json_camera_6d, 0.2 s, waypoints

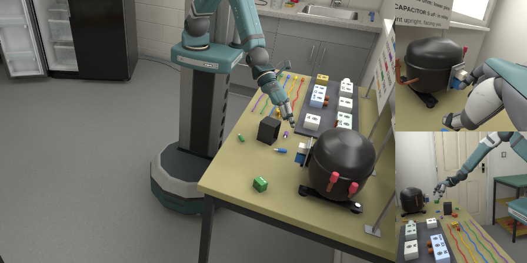R 301 -38 987, 44 84 32, -6 39 -92, 35, tips 15 12 124, 15 82 125, 6 44 74. Base. Camera 643, 5 -82 -57
{"arm": {"position": [0.301, -0.038, 0.987], "rotation": [0.896, -0.385, -0.220, -0.060, 0.385, -0.921], "gripper": 0.035, "thumb": [0.015, 0.012, 0.124], "index": [0.015, 0.082, 0.125], "middle": [0.006, 0.044, 0.074]}, "base": [0.000, 0.000, 0.000]}

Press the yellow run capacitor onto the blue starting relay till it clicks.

{"arm": {"position": [0.312, -0.071, 1.017], "rotation": [0.938, -0.347, 0.010, 0.141, 0.353, -0.925], "gripper": 0.036, "thumb": [0.015, 0.012, 0.124], "index": [0.015, 0.082, 0.125], "middle": [0.006, 0.044, 0.074]}, "base": [0.000, 0.000, 0.001]}
